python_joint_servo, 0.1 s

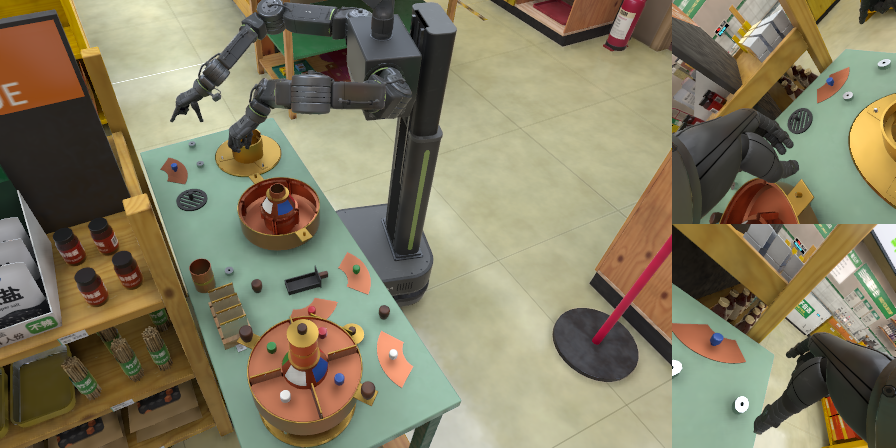R joints 92 30 -110 78 49 -41 68, 691 -129 122, 20 2 -98, 97 12 20, 60, tips 13 -11 103, 13 88 104, 6 37 63, -9 34 57, -18 32 52. L joints 121 32 -129 120 63 -65 107, 507 120 174, 0 0 -100, -98 -20 0, 16, tips 13 -25 105, 20 -54 105, 5 -53 105, -9 -34 56, -18 -33 50. Torso joints 667. Base. Camera 453 1388 1170, -13 -66 -74, -98 18 1
right.servo_j([1.609, 0.519, -1.928, 1.362, 0.849, -0.721, 1.194])
right.gripper.move(0.060)
right.move_thumb(0.013, -0.011, 0.103)
right.move_index(0.013, 0.088, 0.104)
right.move_middle(0.006, 0.037, 0.063)
right.move_ring(-0.009, 0.034, 0.057)
right.move_little(-0.018, 0.032, 0.052)
left.servo_j([2.115, 0.552, -2.253, 2.095, 1.092, -1.127, 1.871])
left.gripper.move(0.016)
left.move_thumb(0.013, -0.025, 0.105)
left.move_index(0.020, -0.054, 0.105)
left.move_middle(0.005, -0.053, 0.105)
left.move_ring(-0.009, -0.034, 0.056)
left.move_little(-0.018, -0.033, 0.050)
torso.move(0.667)
base.move(0.000, 0.000, 0.000)

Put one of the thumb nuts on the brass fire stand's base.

right.servo_j([1.600, 0.511, -1.931, 1.347, 0.858, -0.716, 1.185])
right.gripper.move(0.052)
right.move_thumb(0.013, -0.004, 0.104)
right.move_index(0.013, 0.081, 0.105)
right.move_ring(-0.009, 0.033, 0.056)
right.move_little(-0.017, 0.032, 0.050)
left.move_thumb(0.012, -0.025, 0.105)
left.move_middle(0.005, -0.054, 0.105)
left.move_ring(-0.009, -0.033, 0.055)
left.move_little(-0.018, -0.033, 0.049)
